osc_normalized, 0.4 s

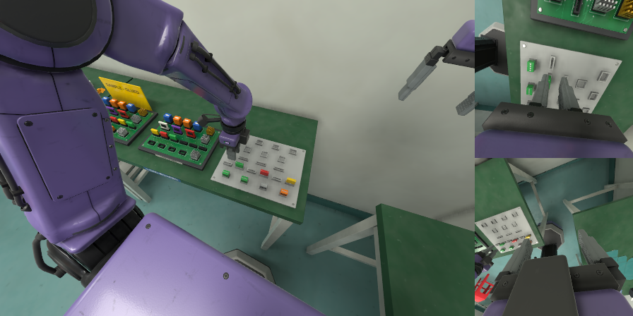R 570 -187 321, 0 0 -100, 0 -100 0, 94. L 421 206 73, 0 1 -100, 99 12 0, 23. Camera 114 33 541, 51 27 -82, 46 -89 0

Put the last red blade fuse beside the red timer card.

[0.000, 0.000, 0.000, 0.000, 0.000, 0.000, -1.00, 0.026, -0.492, -0.023, 0.000, 0.000, 0.000, 0.51]
